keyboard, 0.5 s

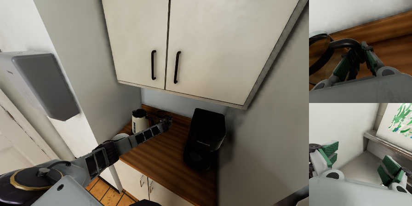R 657 261 46, -20 35 91, 97 17 15, 112. L 142 652 742, 35 48 81, 92 -1 -40, 16. Camera 724, 0 52 85, 100 0 0

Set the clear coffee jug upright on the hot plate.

L> r10 s1 x16
